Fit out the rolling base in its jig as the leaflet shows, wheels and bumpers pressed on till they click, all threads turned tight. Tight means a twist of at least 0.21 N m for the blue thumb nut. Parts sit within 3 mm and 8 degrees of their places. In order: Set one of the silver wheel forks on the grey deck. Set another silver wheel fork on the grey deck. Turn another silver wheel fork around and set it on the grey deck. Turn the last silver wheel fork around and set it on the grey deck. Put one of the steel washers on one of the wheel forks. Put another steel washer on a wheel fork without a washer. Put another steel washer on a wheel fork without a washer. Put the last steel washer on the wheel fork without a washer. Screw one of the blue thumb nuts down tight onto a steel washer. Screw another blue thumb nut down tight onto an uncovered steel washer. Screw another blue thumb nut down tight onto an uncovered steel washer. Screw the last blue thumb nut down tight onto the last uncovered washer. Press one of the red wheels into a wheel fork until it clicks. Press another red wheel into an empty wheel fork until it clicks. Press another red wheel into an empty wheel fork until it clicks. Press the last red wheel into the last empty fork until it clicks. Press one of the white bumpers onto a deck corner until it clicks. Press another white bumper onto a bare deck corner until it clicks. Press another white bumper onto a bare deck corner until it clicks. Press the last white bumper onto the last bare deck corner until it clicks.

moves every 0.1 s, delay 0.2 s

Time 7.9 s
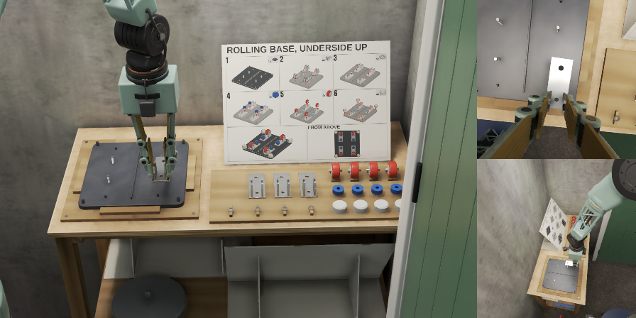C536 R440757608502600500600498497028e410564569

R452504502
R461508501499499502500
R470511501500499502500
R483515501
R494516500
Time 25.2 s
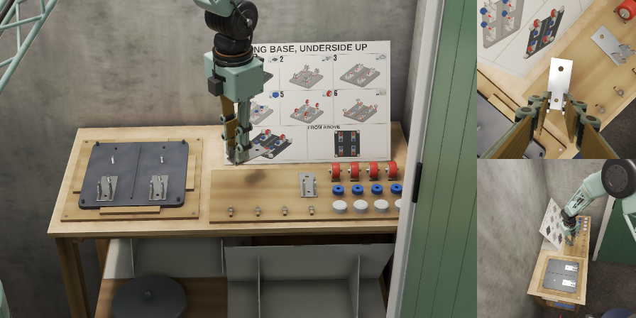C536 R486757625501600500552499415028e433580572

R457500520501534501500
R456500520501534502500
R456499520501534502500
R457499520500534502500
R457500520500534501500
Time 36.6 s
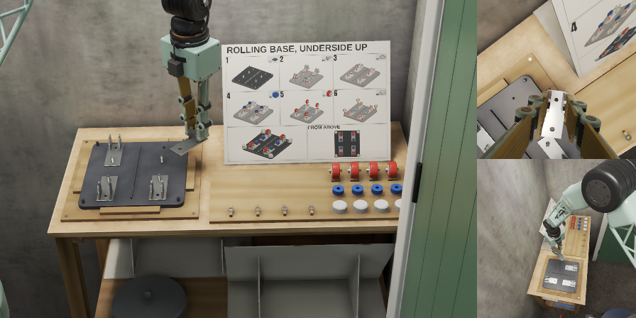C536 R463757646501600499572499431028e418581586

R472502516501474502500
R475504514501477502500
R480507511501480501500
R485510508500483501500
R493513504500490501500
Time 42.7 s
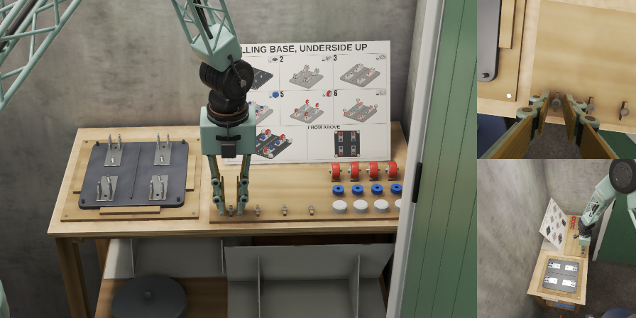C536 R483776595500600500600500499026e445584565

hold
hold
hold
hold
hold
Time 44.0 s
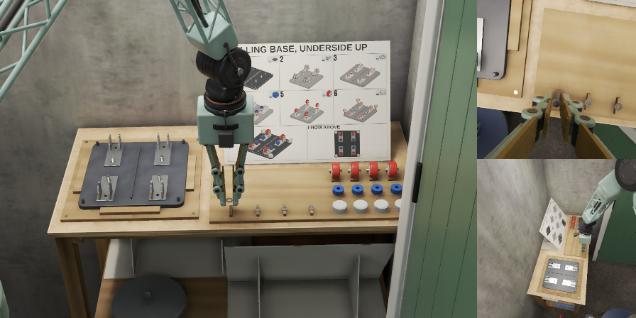C536 R482767596501600501600499499015e440578561

R447500524
R446501524
R446499523
R447500524
R446500523
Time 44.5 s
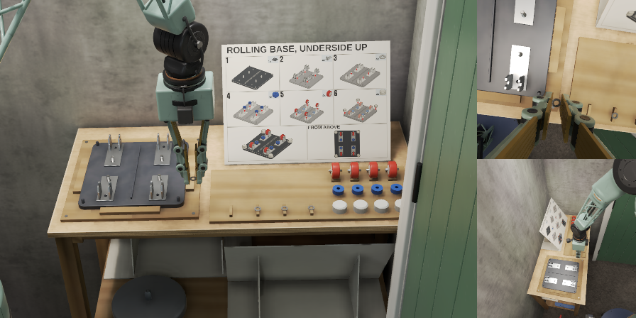C536 R459760605502600499600498499015e423570567

R446501523
R447501523
R448501523
R451502522
R456504519
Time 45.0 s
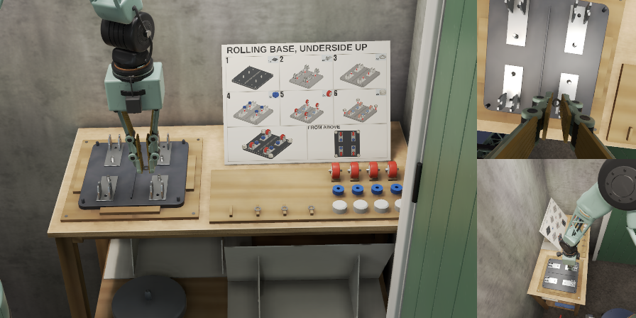C536 R431760617502600499600498499015e405567577

R465508515
R474513511
R485516507
R495516503
R500511500
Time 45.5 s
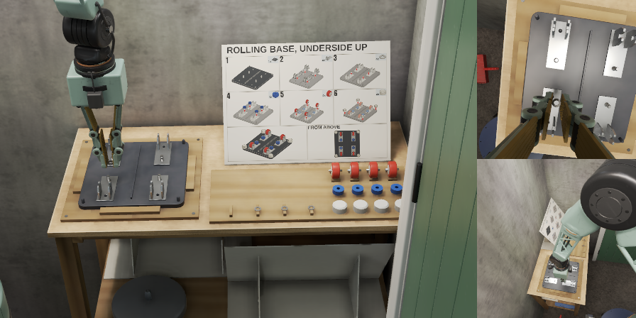C536 R411763626501600499600499500015e392569586

hold
hold
hold
R500503495
R500505491
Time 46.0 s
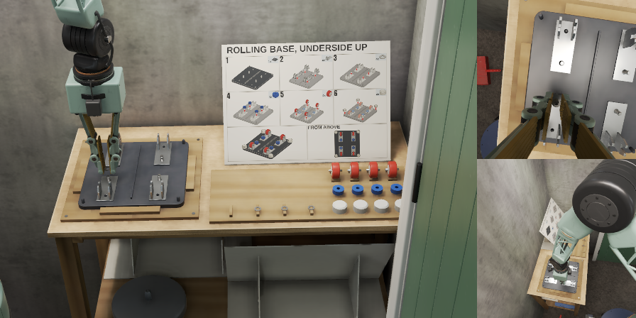C536 R409767626500600500600500499015e394572589

R500506493
R500505497
hold
hold
hold
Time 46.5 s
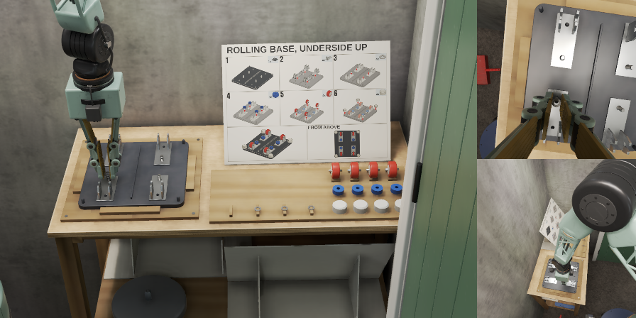C536 R409769624500600500600500499015e395573590

hold
hold
R500501500
R500502500
R500504500
R500505500501500500500
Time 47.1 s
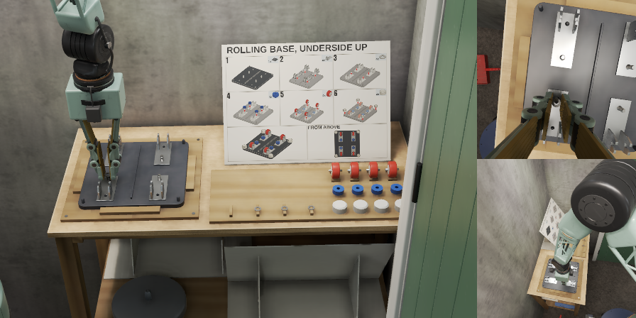C536 R409770624500600500600500499015e395573590

R500506500
R500506500
R500506500
hold
hold
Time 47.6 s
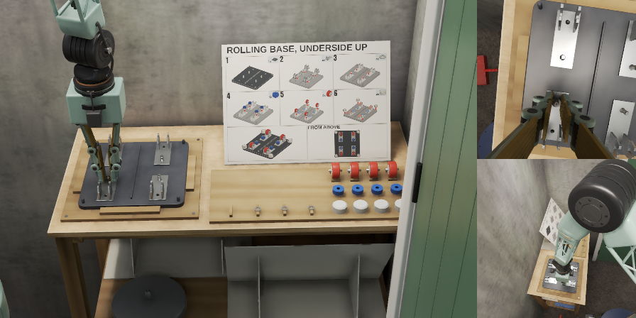C536 R409773624500600501600500499015e396575592

R500500500500500500511
hold
hold
hold
hold
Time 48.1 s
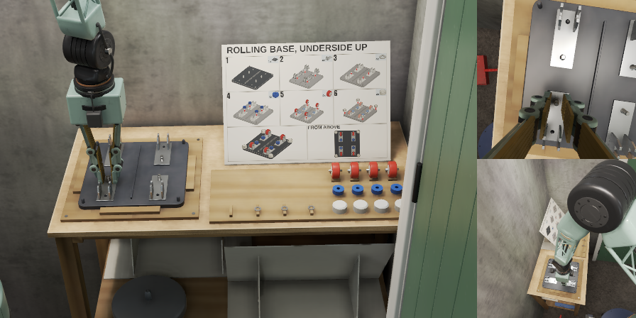C536 R409773624500600500600500499026e396575592

hold
hold
R500485500
R504470499
R518465493
R535474488
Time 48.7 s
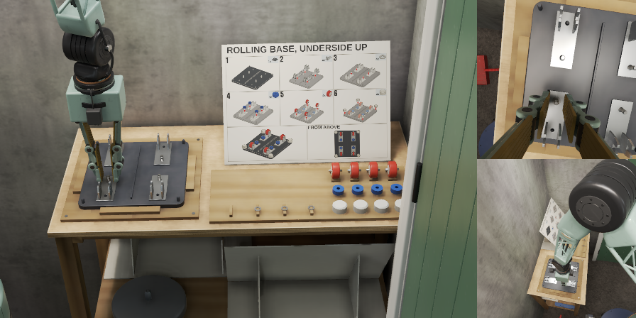C536 R409769624500600500600500499026e395574591

R548487484
R553495482499500500500
R556501482
R556501481
R556500481
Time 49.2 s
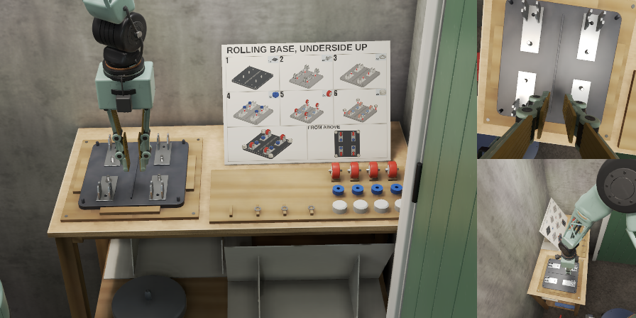C536 R430760617499600501600501500026e404567577

R556500481
R556501481
R557501481
R557501481
R557500481
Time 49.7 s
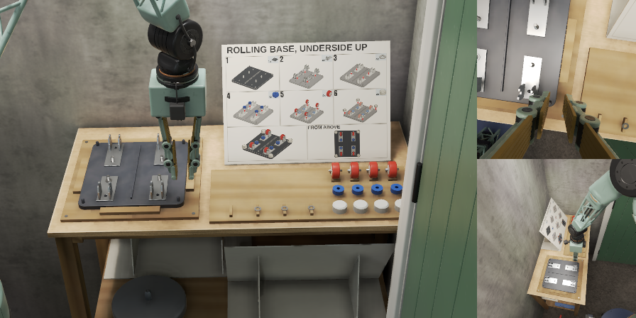C536 R459760608498600501600502500026e422570568

R556501480
R555501481
R551503483
R544508485
R530518490
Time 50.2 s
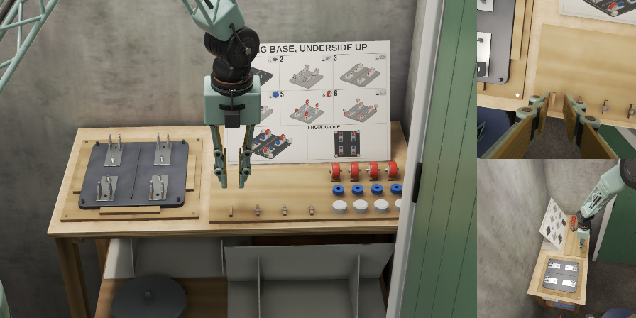C536 R488760599498600501600502500026e438575560

R516525495
R506525498
R502519499
R501510500
R500504500
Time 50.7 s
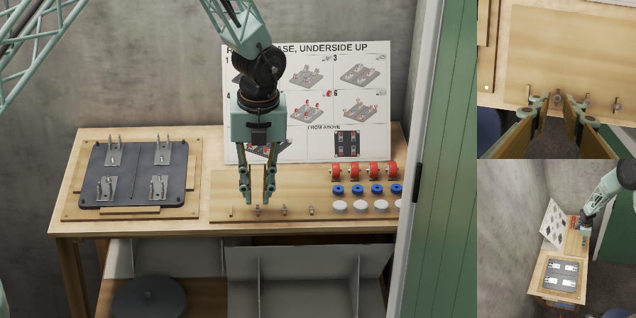C536 R499769595498600500600502499026e449584559

hold
hold
R500507500
R500512499
R500513500
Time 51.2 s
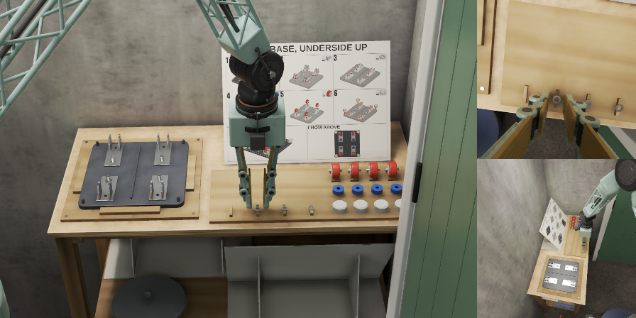C536 R499771595500600500600500499026e450585560

R500509500
R500504500
hold
hold
R500500500500500500486
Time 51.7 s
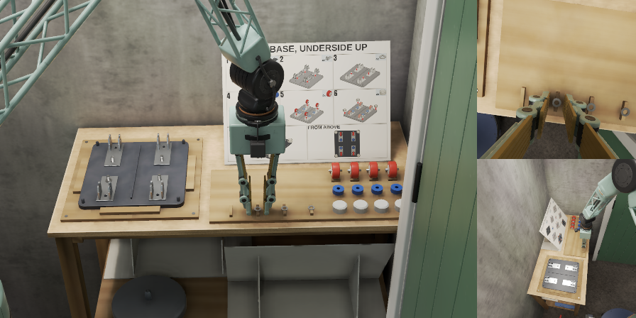C536 R499776595500600500600500499026e452589561

hold
hold
hold
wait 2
R500489500
R498476501
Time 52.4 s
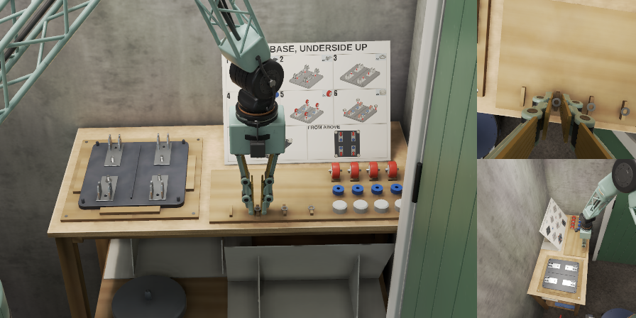C536 R499776595500600500600500499015e452588561

R492462504
R484460508
R470472516
R458489524
R451500529
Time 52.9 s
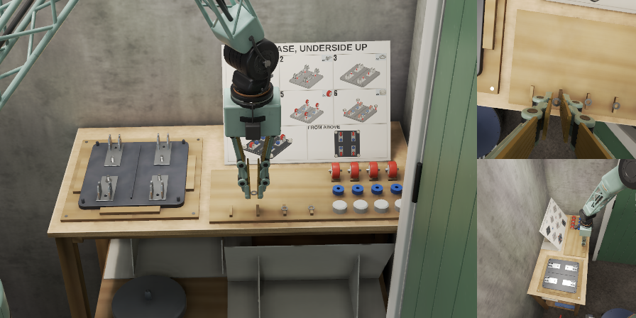C536 R496763597501600501600499499015e444579558

R449500528
R449500527
R450501527
R450500527
R451500527
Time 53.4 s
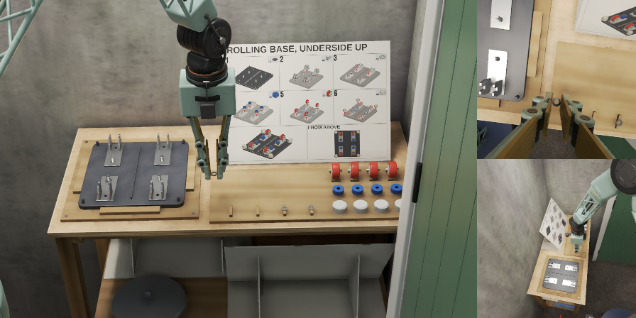C536 R474760608502600499600498499015e428573568

R455502525
R460504523
R468509518
R476513513
R486516507
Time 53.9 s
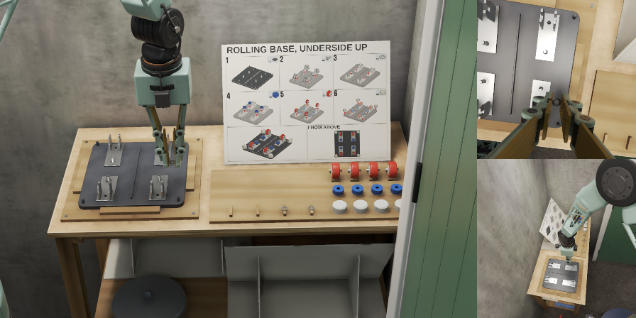C536 R447760623502600499600498499015e414572578

R495515503
R500510500
hold
hold
hold
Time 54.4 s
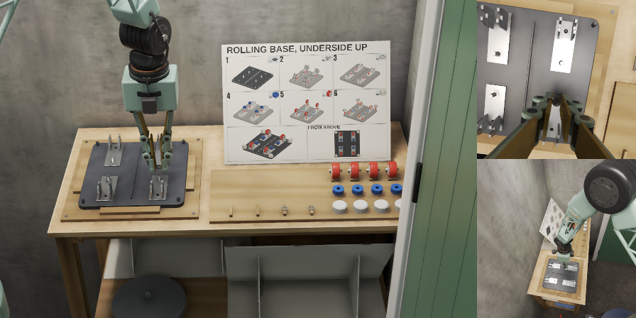C536 R440767626500600500600500499015e413576584

R499504495
R499506491
R500507493
R500504497
R500503500
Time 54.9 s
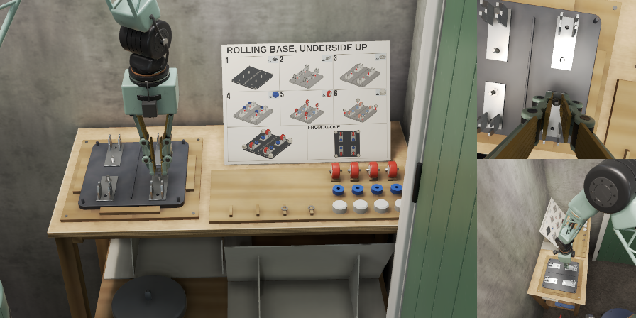C536 R440768624500600500600500500015e414576584

R500501500
hold
hold
R500500500499500499500
R500501500498500499500
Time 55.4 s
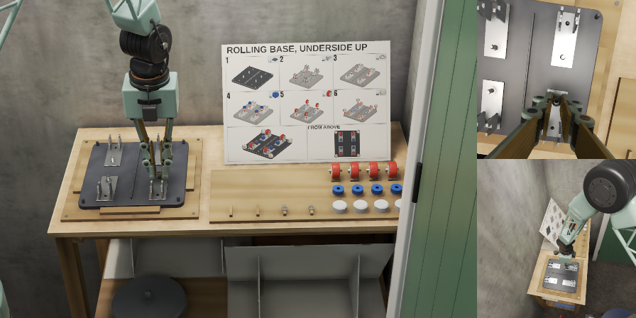C536 R440770623500600500600500500015e414577584

R500502500
R500503501
R500504501
R500506500
R500506500
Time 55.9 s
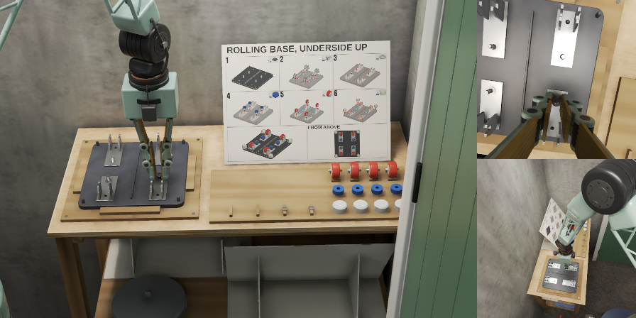C536 R440771624501600498600499499015e414578585

R500505500
R500503500
hold
hold
R500500500500500500511
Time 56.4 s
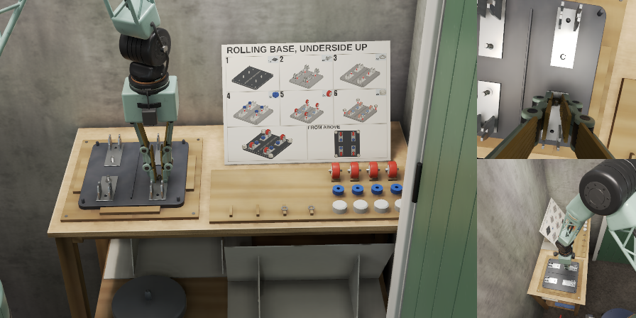C536 R440773624501600498600499500015e415580587

hold
hold
hold
hold
hold
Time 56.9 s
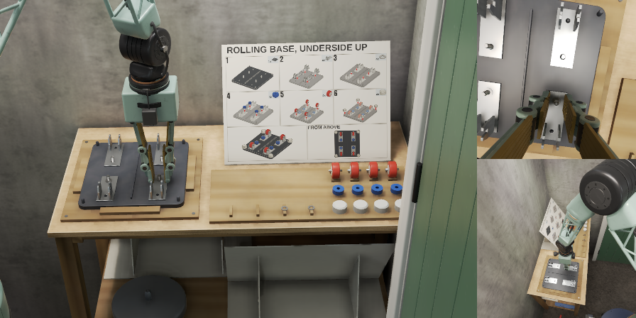C536 R440773624501600498600499499026e415579586

R500486499501500500500
R503472498
R517466493501500501500
R533474488
R546486482500500501500
R550494479
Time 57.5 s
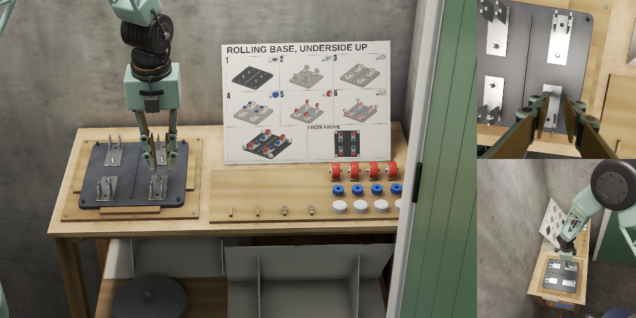C536 R443764622501600500600499500026e413573580

R554501478
R554501478
R553500478
R554500479
R554501479
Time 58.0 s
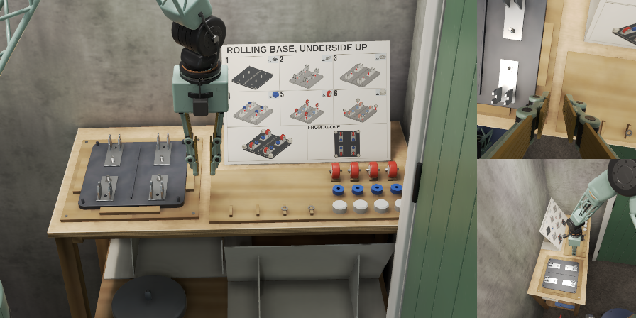C536 R471760611498600500600502500026e428574569

R554501478
R553501478
R552501479
R547504481
R540509484
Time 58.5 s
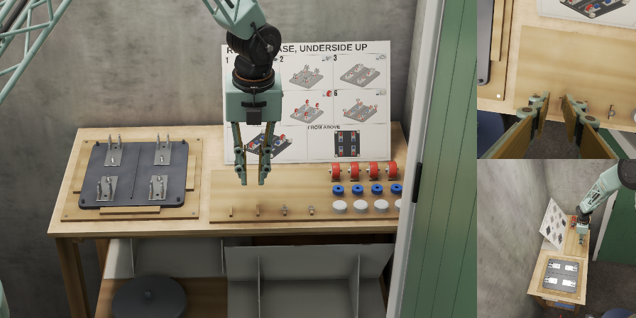C536 R499760601498600500600502500026e443579560

R527517489
R515525494
R505524499
R501518500
R499510500
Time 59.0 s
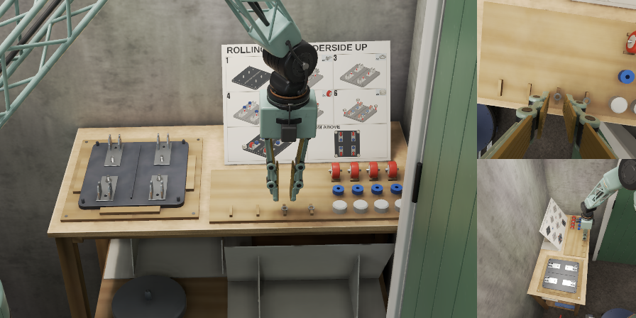C536 R514768595498600500600502500026e455588556

hold
hold
hold
R500507500
R500512500
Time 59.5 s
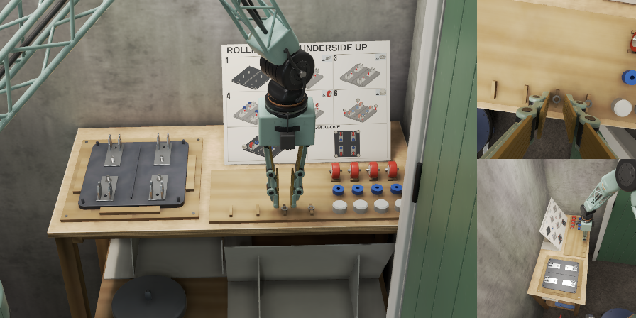C536 R514771595500600500600500500026e457591558

R500513500
R500508500
hold
R500502500
R500500500
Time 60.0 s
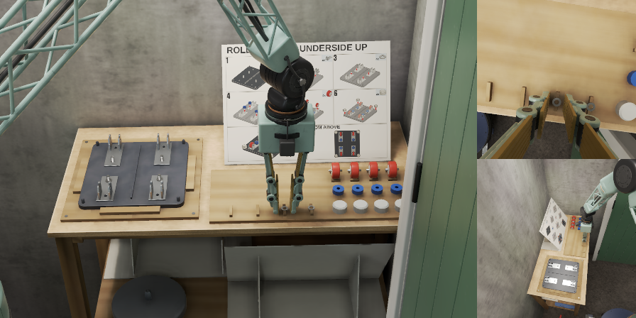C536 R514776595500600500600500500026e459594559

R500500500500500500486
hold
hold
hold
hold
hold
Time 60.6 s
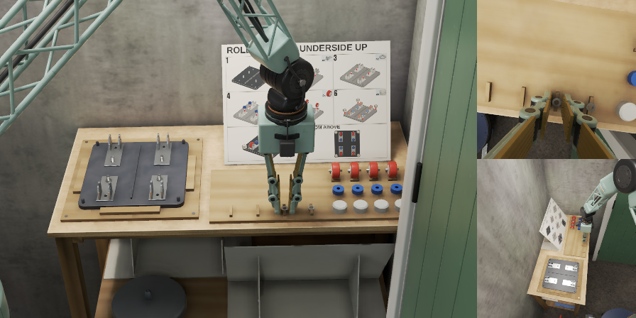C536 R514776595500600500600500500015e459594559

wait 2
R500489500
R499476501
R492462504
R483460509
R467472516
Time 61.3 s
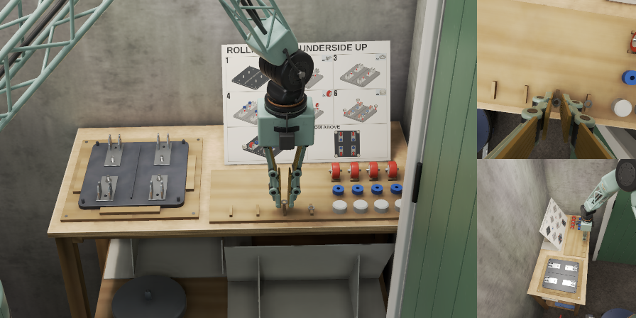C536 R514769595501600500600499500015e457591558

R455488523
R449500527
R448500527
R448501526
R448501526
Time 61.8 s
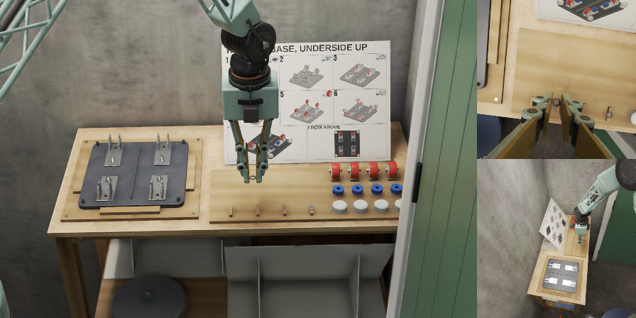C536 R494760605502600500600498500015e442579561

R448500526
R448500526
R448501527
R448501527
R448500527
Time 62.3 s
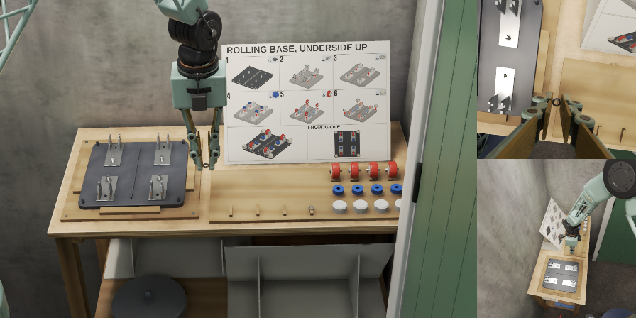C536 R466760618502600499600498500015e426575572

R448500526
R448500526
R449500526
R449501526
R449501526
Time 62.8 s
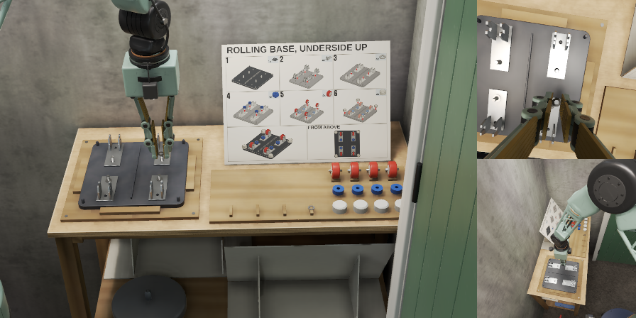C536 R439760632502600499600498500015e409573582

R452502525
R457504522
R466509518
R475513513
R486515507
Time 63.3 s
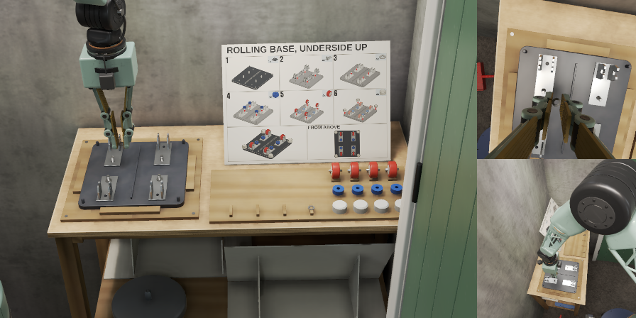C536 R415761644502600499600498500015e393573590

R495515503
R500511500
hold
hold
hold
